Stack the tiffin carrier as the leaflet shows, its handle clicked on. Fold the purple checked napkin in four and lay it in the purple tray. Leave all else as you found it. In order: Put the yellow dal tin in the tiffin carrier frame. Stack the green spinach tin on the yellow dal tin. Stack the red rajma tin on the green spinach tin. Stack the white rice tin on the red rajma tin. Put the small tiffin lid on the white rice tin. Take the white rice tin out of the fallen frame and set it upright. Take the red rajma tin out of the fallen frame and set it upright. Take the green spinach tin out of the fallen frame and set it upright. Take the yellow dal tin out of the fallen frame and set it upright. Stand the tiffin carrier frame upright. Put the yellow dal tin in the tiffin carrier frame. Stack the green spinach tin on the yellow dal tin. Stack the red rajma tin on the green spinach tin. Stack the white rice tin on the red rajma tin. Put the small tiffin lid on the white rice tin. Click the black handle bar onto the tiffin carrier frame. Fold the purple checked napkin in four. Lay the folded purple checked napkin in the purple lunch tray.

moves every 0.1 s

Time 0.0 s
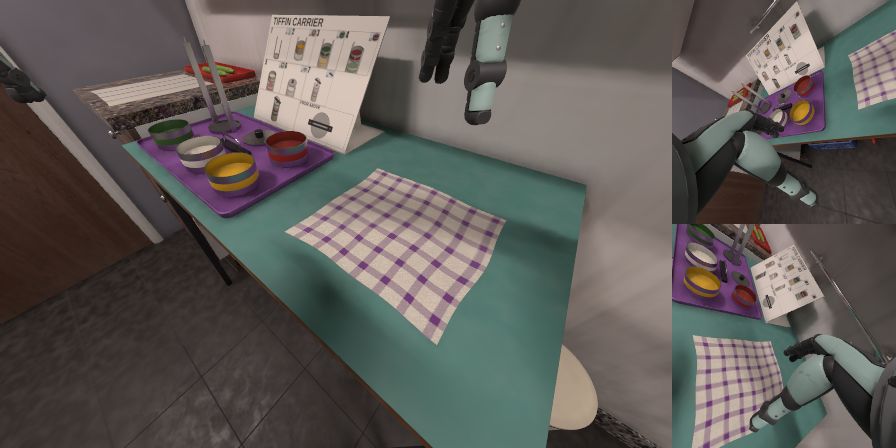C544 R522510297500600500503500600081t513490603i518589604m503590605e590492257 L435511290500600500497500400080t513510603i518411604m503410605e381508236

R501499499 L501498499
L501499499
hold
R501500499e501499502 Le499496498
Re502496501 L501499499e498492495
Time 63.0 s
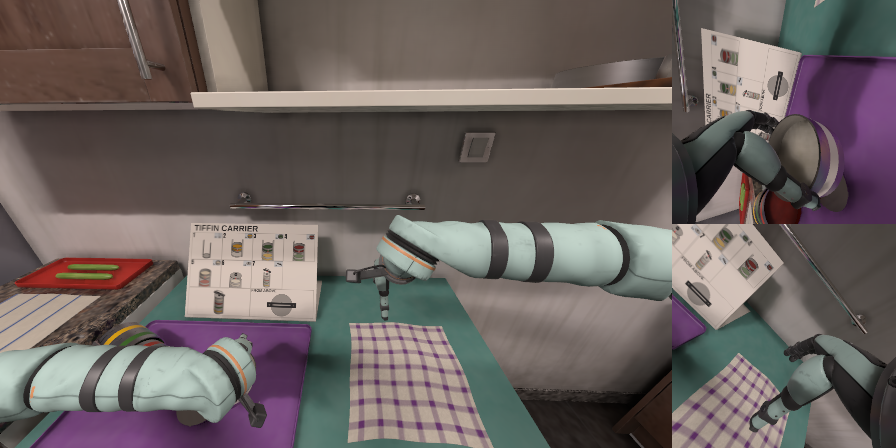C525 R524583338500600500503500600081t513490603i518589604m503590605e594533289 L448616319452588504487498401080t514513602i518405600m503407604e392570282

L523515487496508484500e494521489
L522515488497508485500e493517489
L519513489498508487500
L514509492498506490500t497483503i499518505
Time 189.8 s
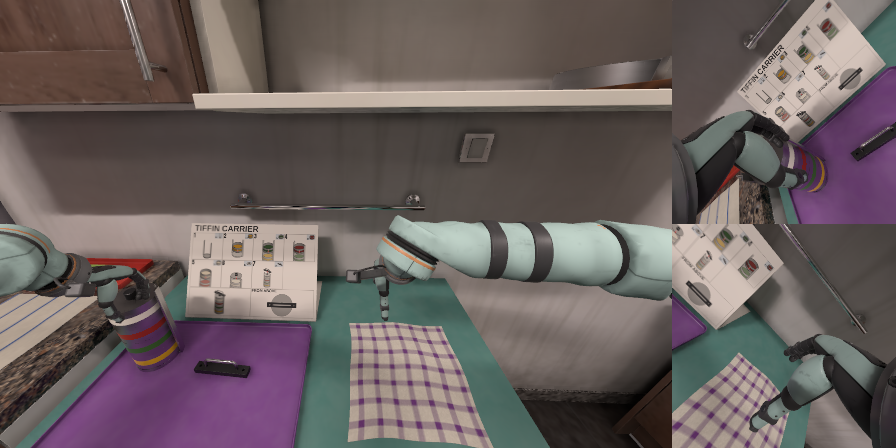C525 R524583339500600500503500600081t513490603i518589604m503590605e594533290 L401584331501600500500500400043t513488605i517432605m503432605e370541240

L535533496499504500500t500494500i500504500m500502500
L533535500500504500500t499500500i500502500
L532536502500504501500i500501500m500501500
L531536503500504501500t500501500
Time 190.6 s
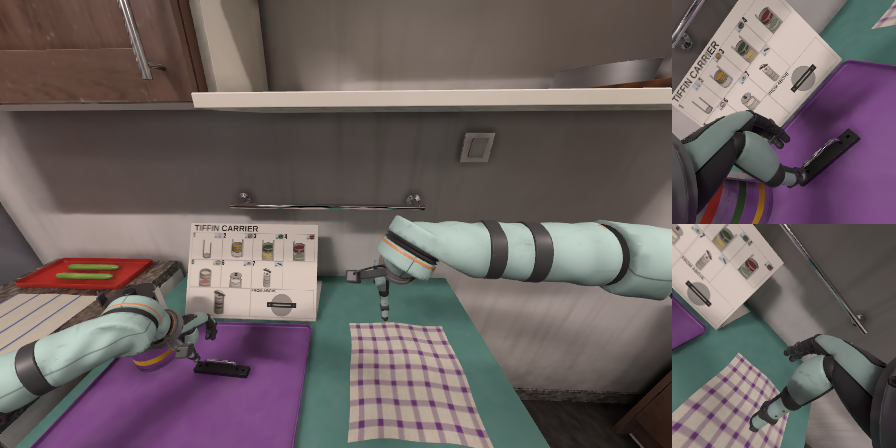C525 R524583338500600500503500600081t513490603i518589604m503590605e594533289 L426618335500600499493499400040t513487605i517435606m504434605e374573255

L513523505
L508513502
L504505500
hold
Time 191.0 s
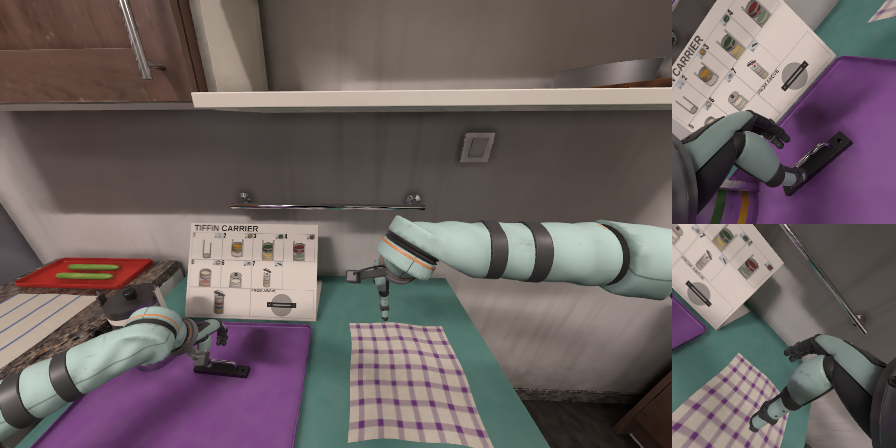C525 R524583338500600500503500600081t513490603i518589604m503590605e594533289 L429624336500600499493499400040t513487605i517435606m504434605e377580258

hold
L500499499
hold
L500503499
L500509499501501500500t500499500i500501500m500501500
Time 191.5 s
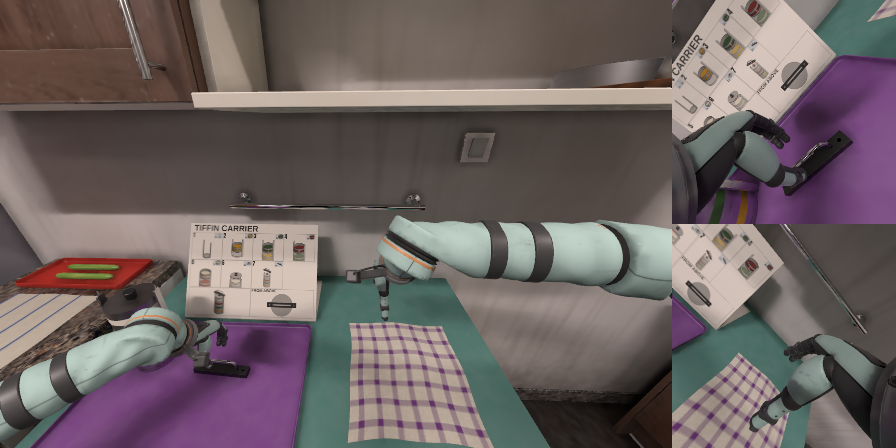C525 R524583338500600500503500600081t513490603i518589604m503590605e594533289 L429625336500600500493500400040t513487605i517435606m504434605e377580258

L500515499
L500518499t500497500i500503500m500503500
L501519499t500496500m500501500
L501519498t501490498i500507499m500503499
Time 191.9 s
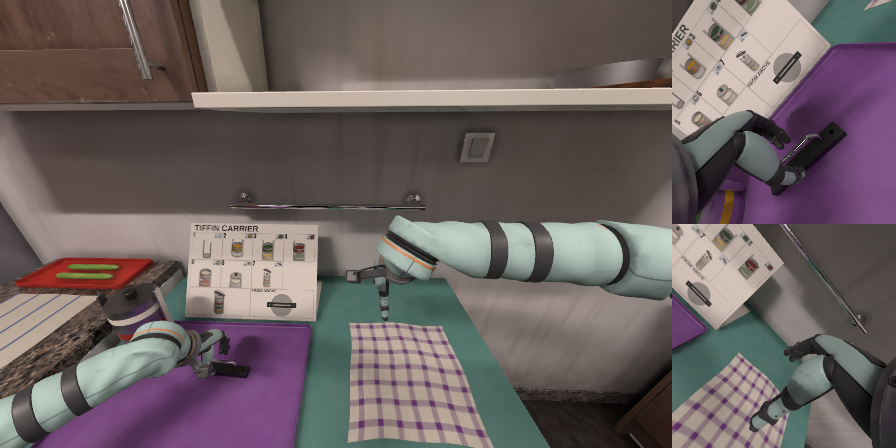C525 R524583338500600500503500600081t513490603i518589604m503590605e594533289 L429633337500600500492500400035t513485605i517437606m504436605e378585256

L501516498t500497500i500503500m500501500
L500511499t500501500i500499500
L500505499
L501500499
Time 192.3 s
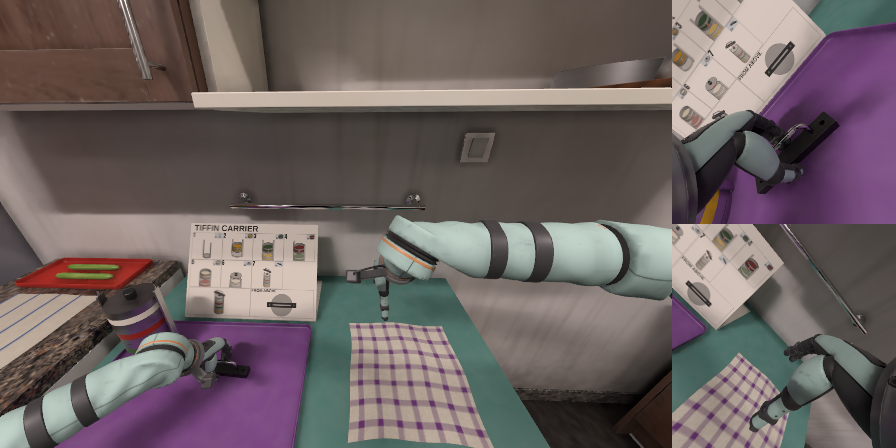C525 R524583338500600500503500600081t513490603i518589604m503590605e594533289 L429639336500600500492500400032t513482604i517438605m504437605e379588255

hold
Lt500498500i500503500m500503500
Lt500495500i500505500m500505500
Li500505500m500505500
Lt500496500i500505500m500505500
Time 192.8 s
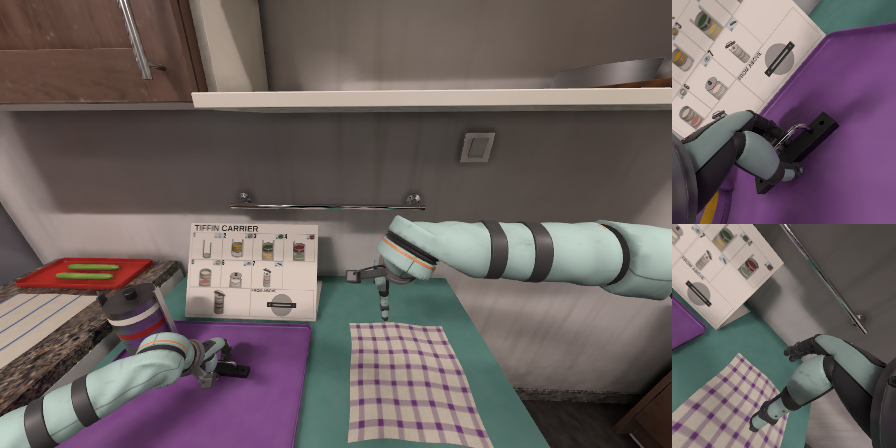C525 R524583338500600500503500600081t513490603i518589604m503590605e594533289 L429639336500600500492500400025t513479604i517442605m504441605e379588255

Lt500496500i500505500m500505500
Lt500496500i500505500m500505500
Lt500496500i500506500m500505500
Lt500496499i500503499m500501499
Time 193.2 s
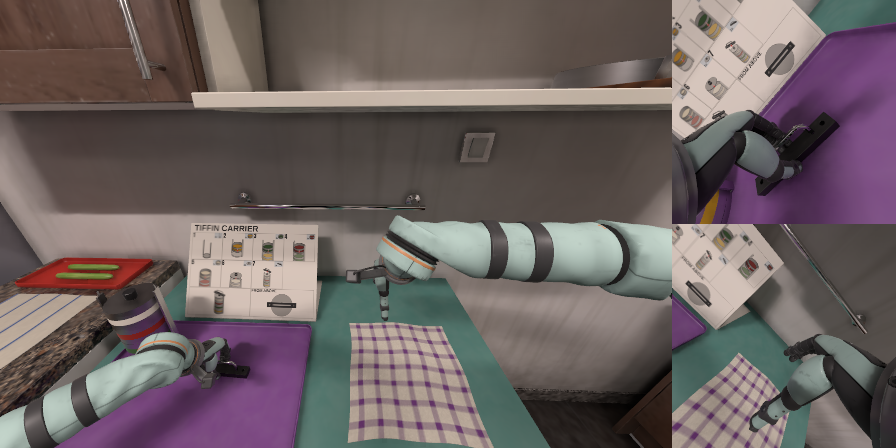C525 R524583338500600500503500600081t513490603i518589604m503590605e594533289 L429639336500600500492500400019t513478605i517446606m504446606e379588256

Lt501488496i500507497m500503498
Lt502480493i500511495m500505497
Lt502480493i500512496
Li499513496m500507498
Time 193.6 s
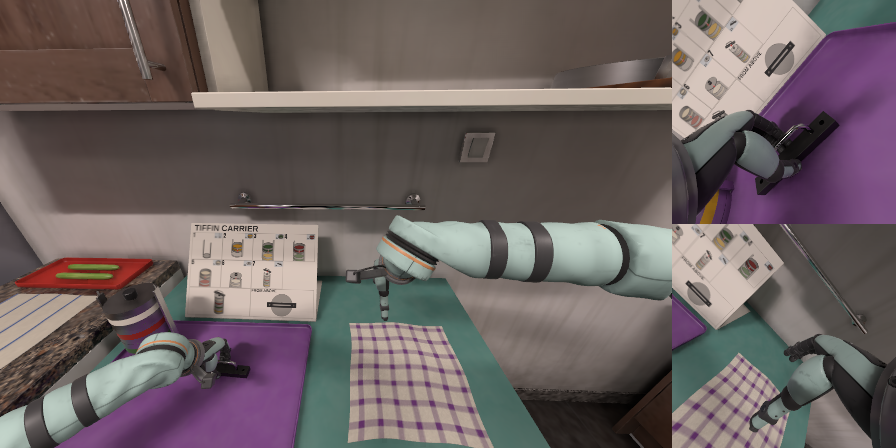C525 R524583338500600500503500600081t513490603i518589604m503590605e594533289 L429639336500600500492500400017t513476604i518446605m503446605e379588255

hold
hold
hold
L501491499
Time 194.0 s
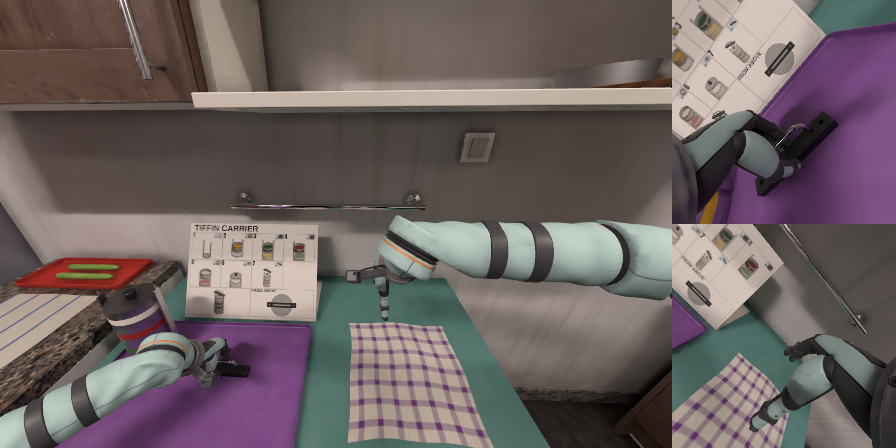C525 R524583338500600500503500600081t513490603i518589604m503590605e594533289 L429639336500600500492500400016t513476604i517446605m503446605e379588255

L501482499
L499468499
L497456499
L494450498500497500500
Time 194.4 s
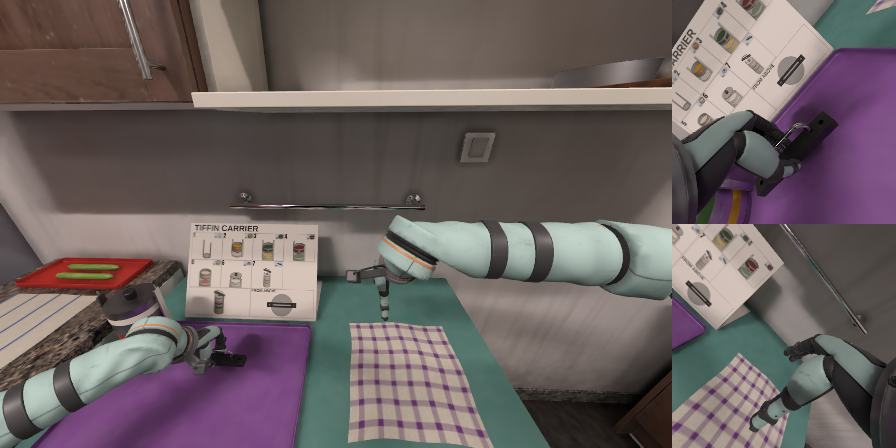C525 R524583338500600500503500600081t513490603i518589604m503590605e594533289 L428626336500600500492500400016t513476604i517446605m503446605e377581256

L490447498500494500500
L488446498499493501500e495470503
L488447498499494501500e496472501
L488447498500494500500
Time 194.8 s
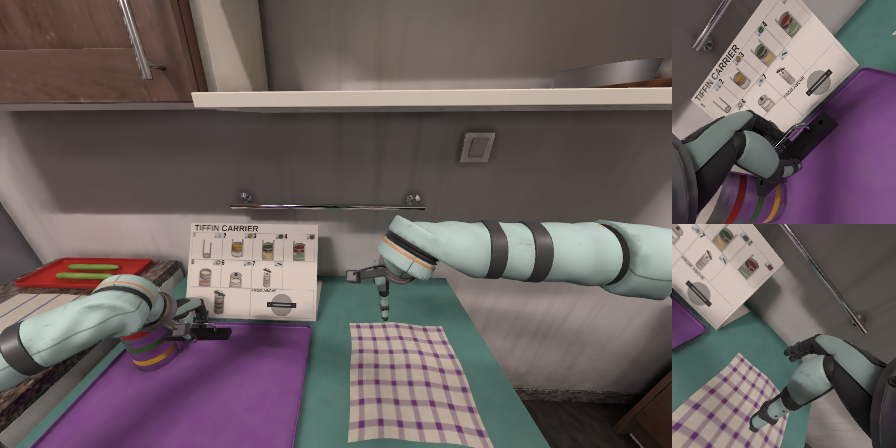C525 R524583338500600500503500600081t513490603i518589604m503590605e594533289 L423604336500600500501500400016t513476604i517446605m503446605e374567256

L487447498500493500500
L484448499500493500500
L480451502500493500500
L470461506500494500500
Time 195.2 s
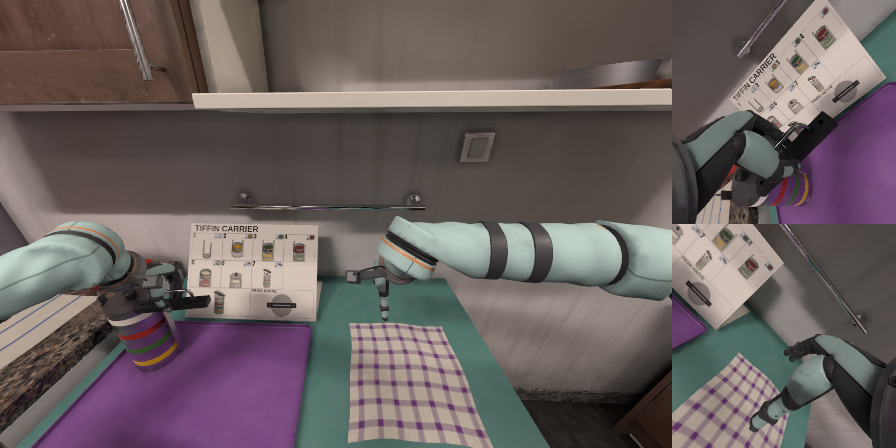C525 R524583339500600500503500600081t513490603i518589604m503590605e594533290 L415581336500600500512500401016t513476604i517446605m503446605e373553255

L460473510500496500500
L454486512500497500500t500481494
L451495514500497501500
L454500517501497501500
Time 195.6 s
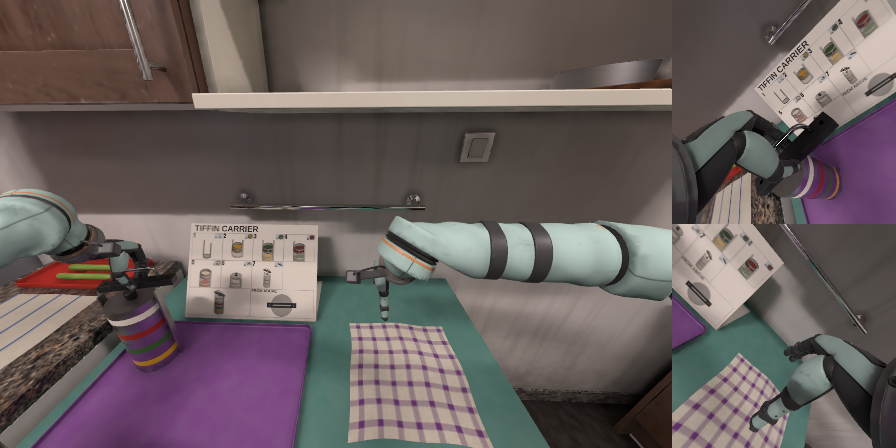C525 R524583339500600500503500600081t513490603i518589604m503590605e594533290 L395574342501600499517499402016t512476604i517447605m503446605e372550252

L460503517501498501500
L471503514
L484502509
L494501504
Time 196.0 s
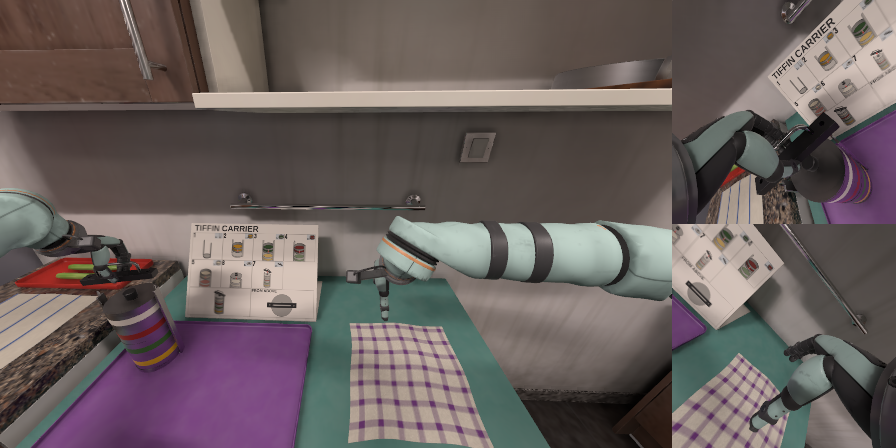C525 R524583338500600500503500600081t513490603i518589604m503590605e594533289 L381576348501600500519500402016t512476604i517447605m503446605e373554255

L499499500
hold
hold
L502503499500499501500
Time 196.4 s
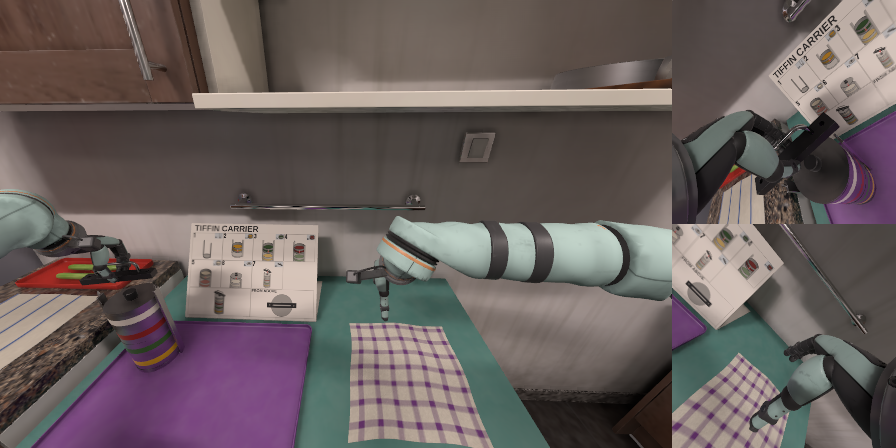C525 R524583338500600500503500600081t513490603i518589604m503590605e594533289 L381576348500600500519500402016t512476604i517447605m503446605e373554255

L502508499
L501509499500499500500e500509501
L501509499
L501507499500499500500
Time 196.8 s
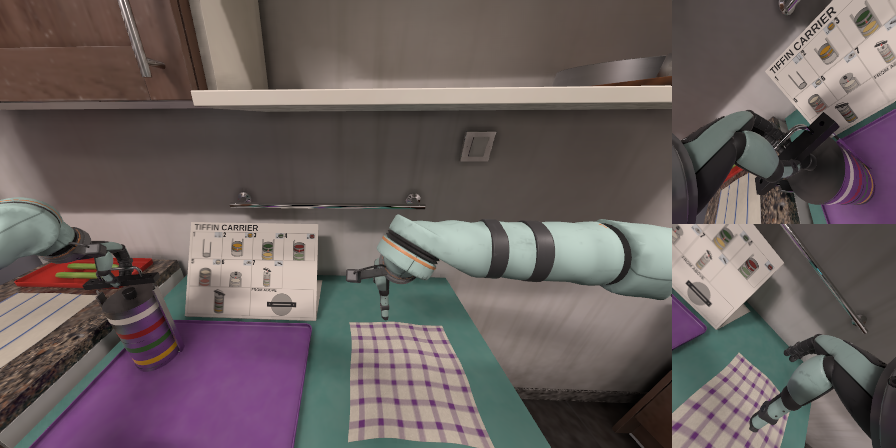C525 R524582338500600500503500600081t513490603i518589604m503590605e594533289 L381580348500600500521500402016t512476604i517447605m503446605e373556255

L501505498
L501504498
L501503498
Lt503481494m501507497
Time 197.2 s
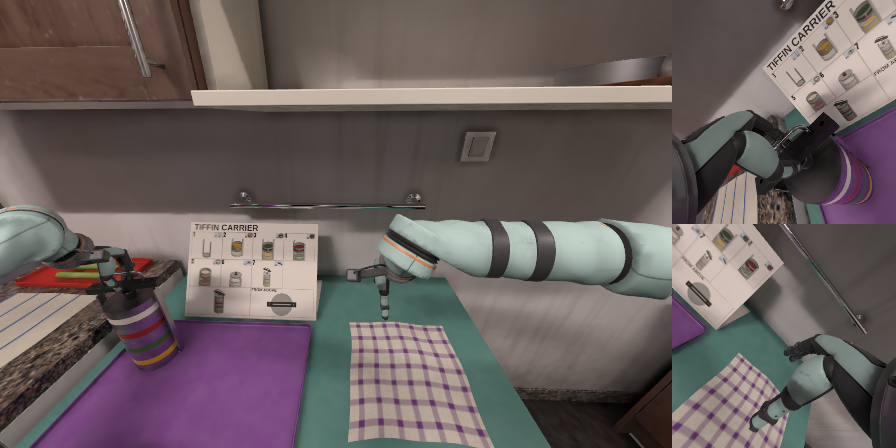C525 R524582338500600500503500600081t513490603i518589604m503590605e594533289 L381583348500600500521500402016t512476604i517447605m503446605e372557254

L501499499
hold
L501498499
Lt502477491i500515494m500508496
L501500499t504470486i500519492m500511495
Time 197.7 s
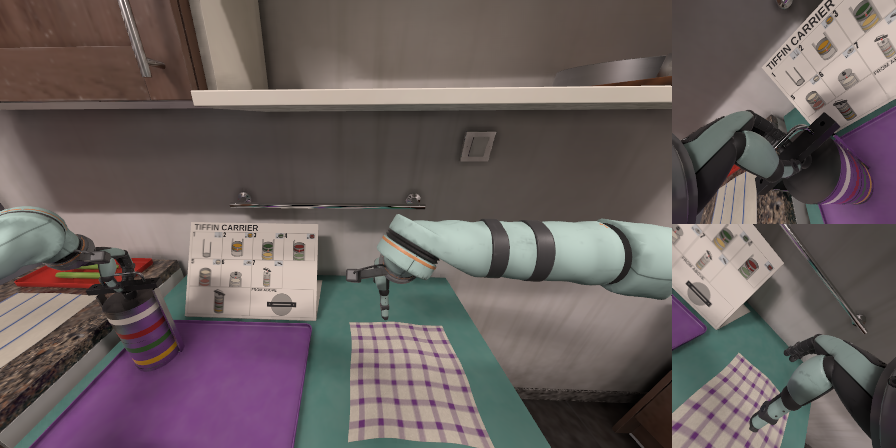C525 R524582338500600500503500600081t513490603i518589604m503590605e594533289 L381583348500600500521500402016t513476604i517447605m504447605e372557254

L501502499501500500500t504469485i500520491
L501504499t504468485i499521491m500512495
L501504499
L502505499
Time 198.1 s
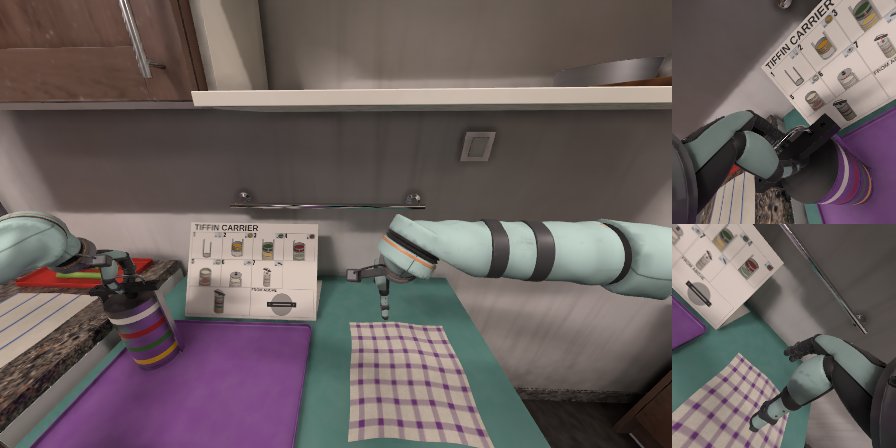C525 R524582338500600500503500600081t513490603i518589604m503590605e594533290 L381585348500600501521501402016t511475604i515448605m504446605e372557254

L500508499t506468485
L499510499
L499512499
hold
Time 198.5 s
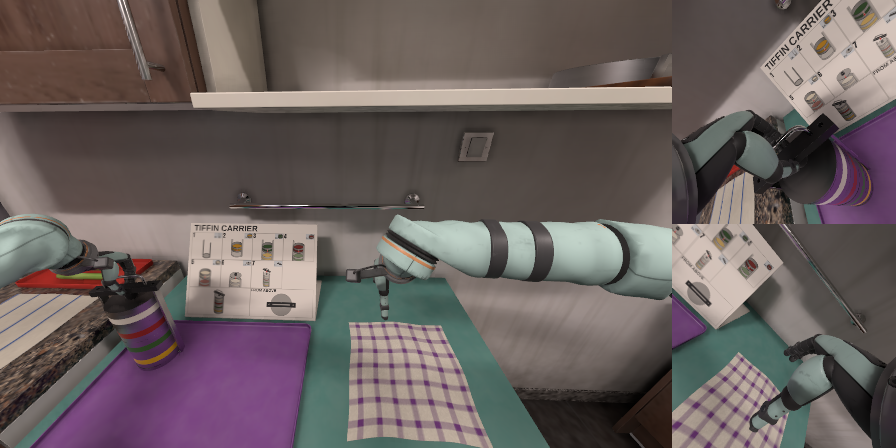C525 R523582339500600500503500600081t513490603i518589604m503590605e593533290 L381586349499600502521502402015t510475604i514447605m503446605e371558254

hold
L498507499
L498504499
L499500499
L499497499
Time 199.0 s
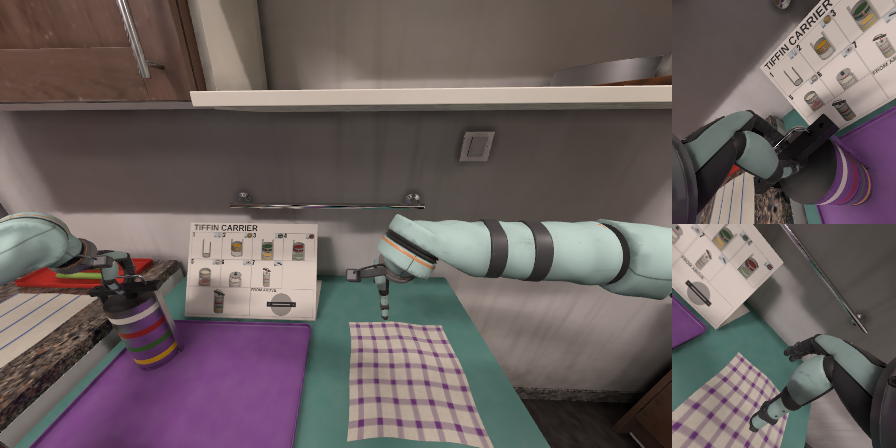C525 R523582338500600500503500600081t513490603i518589604m503590605e593533290 L381585348500600501521501402016t510475604i514448605m503446605e372558254

L499496499
L499495498
hold
Lt505468485
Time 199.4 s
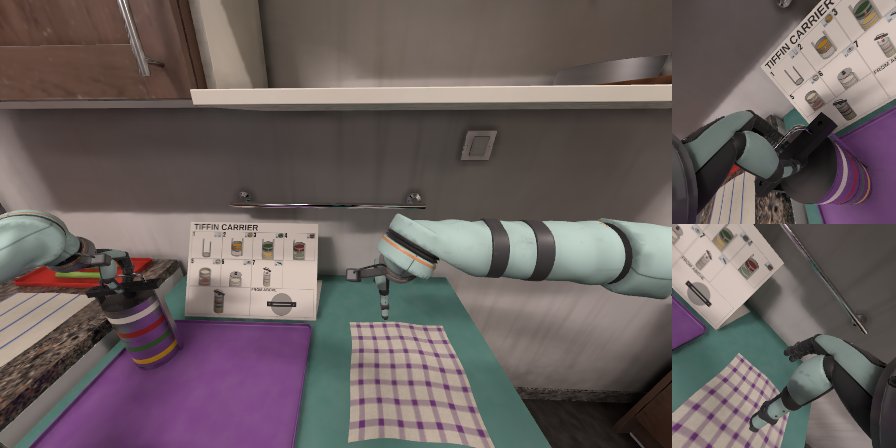C525 R524582338500600500503500600081t513490603i518589604m503590605e594532289 L381585348500600500521500402016t512476604i514447605m503447605e372557253

hold
hold
L502498498
L501500499
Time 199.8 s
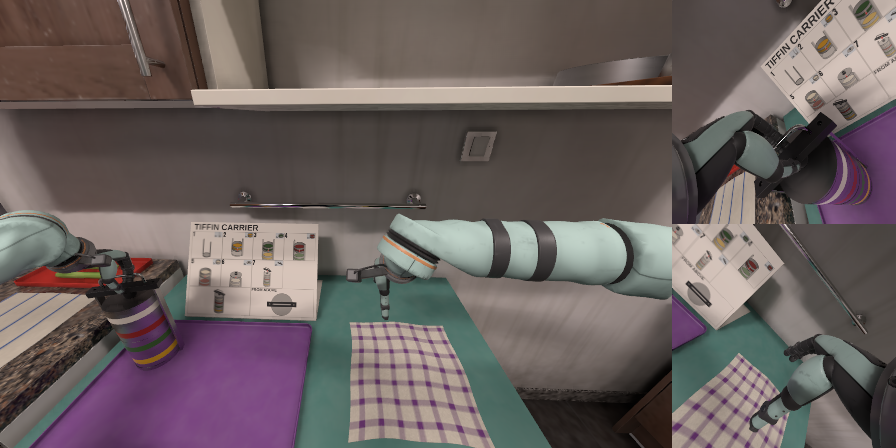C525 R524582338500600500503500600081t513490603i518589604m503590605e594533289 L381585348500600501521501402016t511475604i514447605m503447605e372557253

L501500499
hold
hold
Lt503472488i503519493m501508496
Lt502476491i503512496m501508497
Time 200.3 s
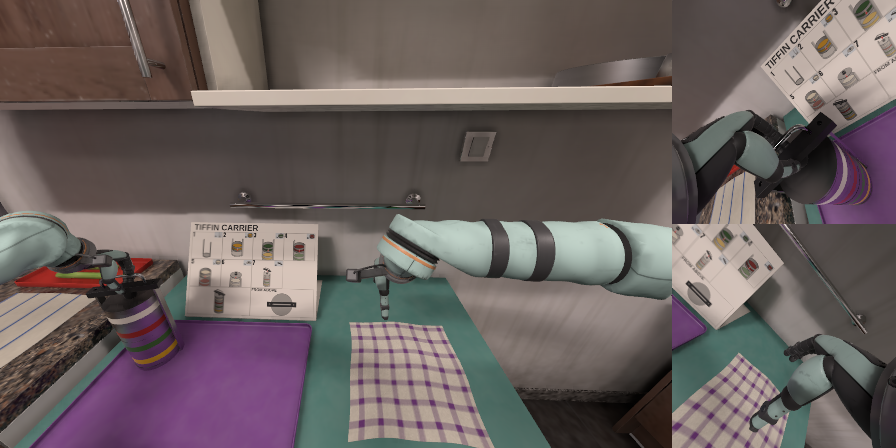C525 R524582338500600500503500600081t513490603i518589604m503590605e594533289 L381585348500600501521501402016t511476604i514447605m503447605e372557254

Lt501492499i503497502m500497500
L502500499t501513503i501480503m500483503
Lt499530500i501471500m500471501
Lt499534498i500475498m500468499
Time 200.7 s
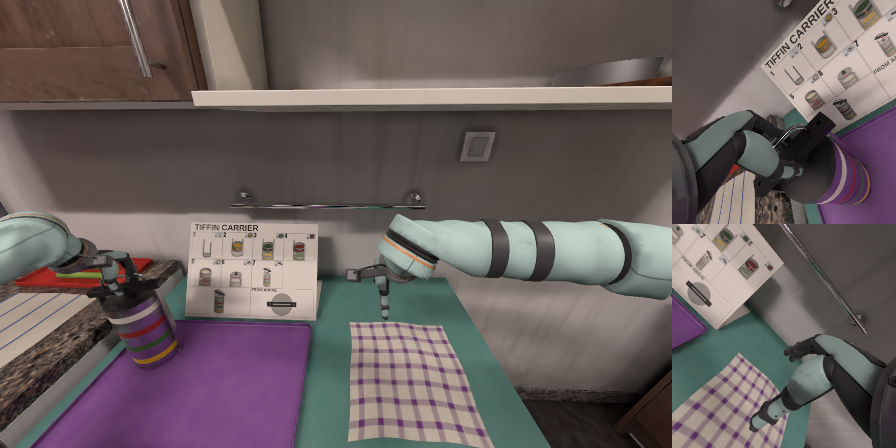C525 R524582338500600500503500600081t513490603i518589604m503590605e594533289 L381585348500600501521501402043t512486607i517429608m504432608e372558254

Lt501525497i500484497
Li500488497
hold
L502497498
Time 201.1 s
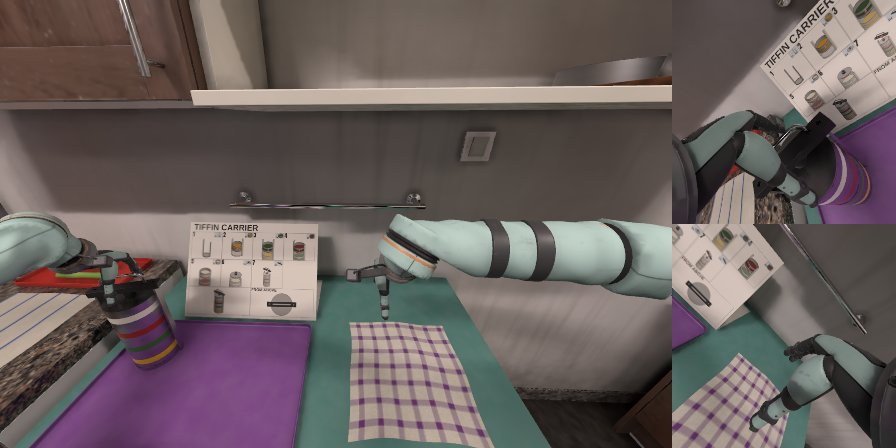C525 R524582338500600500503500600081t513490603i518589604m503590605e594533289 L381585348500600501521501402080t513510603i518413605m503410605e372557254

L505493499
L509486500
L519477502
L530471504
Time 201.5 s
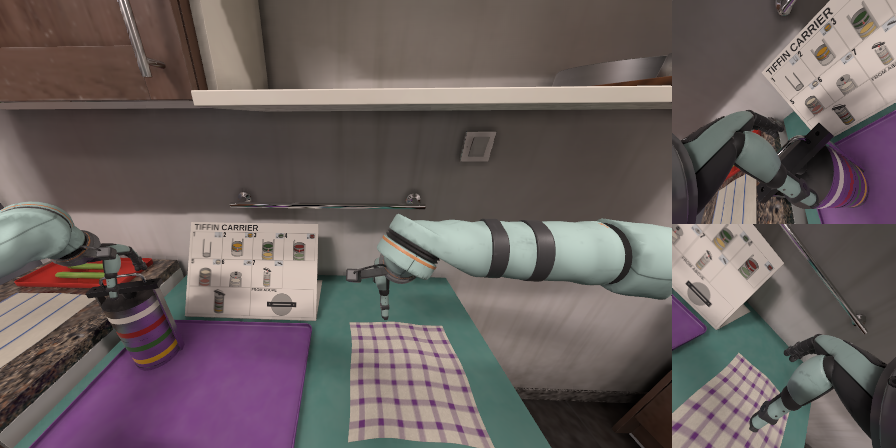C525 R524582338500600500503500600081t513490603i518589604m503590605e594533289 L385580349500600501521501402080t513511603i518411604m503410605e373556256

L541477505
L548487506t500492501i500505501m500504500
L552495504500501500500t500487501i500511501m500509500
L552500500500502500500t500484501i500514501m500513500
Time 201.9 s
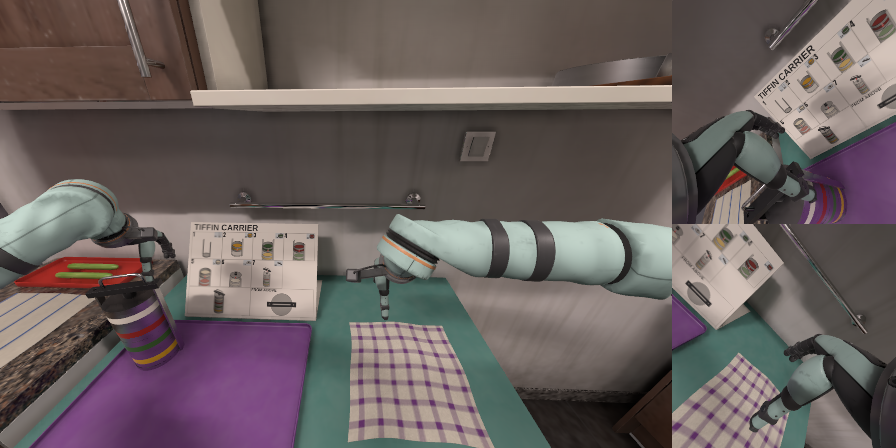C525 R524582338500600500503500600081t513490603i518589604m503590605e594533289 L405574352499600501521501402076t513504604i517416605m503414605e378556266

L551506493500503500500t500487500i500512500m500513500
L549510487500505499500t500494500i500511500m500512500
L546512485500506499500t500494500i500504500m500505500
L541512486500505499500i500504500m500505500
